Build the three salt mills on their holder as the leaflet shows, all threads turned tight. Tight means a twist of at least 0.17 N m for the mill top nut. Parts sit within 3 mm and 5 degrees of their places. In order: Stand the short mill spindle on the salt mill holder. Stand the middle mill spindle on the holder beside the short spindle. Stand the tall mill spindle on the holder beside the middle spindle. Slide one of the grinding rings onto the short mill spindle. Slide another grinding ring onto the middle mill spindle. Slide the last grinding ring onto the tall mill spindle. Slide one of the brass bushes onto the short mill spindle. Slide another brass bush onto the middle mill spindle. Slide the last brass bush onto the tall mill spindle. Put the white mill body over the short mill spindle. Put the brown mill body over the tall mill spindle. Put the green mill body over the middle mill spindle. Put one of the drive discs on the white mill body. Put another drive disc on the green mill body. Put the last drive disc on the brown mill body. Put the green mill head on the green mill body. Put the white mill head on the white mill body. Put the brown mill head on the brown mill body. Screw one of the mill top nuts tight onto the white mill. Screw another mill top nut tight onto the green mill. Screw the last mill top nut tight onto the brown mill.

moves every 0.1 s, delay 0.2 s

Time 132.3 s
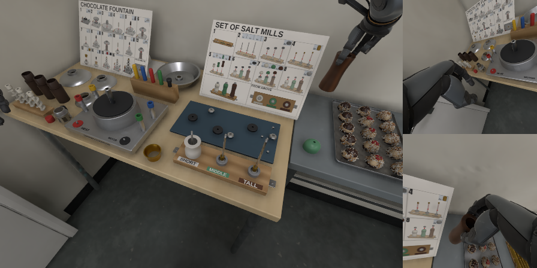C549 R608566390491599513575499566043t516516623i526575625m506575625r487541558e611523279 L388572327499600500547500412010t516472623i525435625m506457574r487460567e380525218 E500549

R462489464i499493499r500501499e506490481
R461493463499501500500
R461493463
R461493463
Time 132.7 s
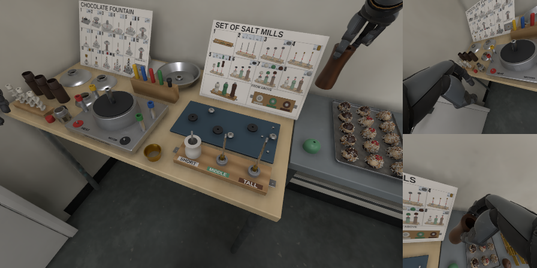C549 R593557376491599513576498565043t516516624i526575625m506575625r487542557e614518270 L388572327499600500547500412010t516472623i525435625m506457574r487460567e380525218 E500549

R461493463499501501500
R461493462
R461493462
R461493463
